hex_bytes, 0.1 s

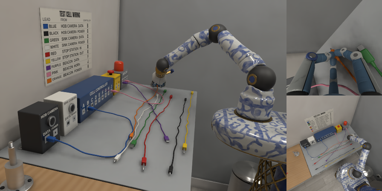R 118 401 1441, -3 67 74, 2 74 -67, 2, tips 0 -5 140, 10 2 142, -11 3 142. Base. Camera 433, 2 32 95, 100 -7 0

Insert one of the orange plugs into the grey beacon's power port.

7FF7B67BF800800800E418008008007F4803800800800800800800800
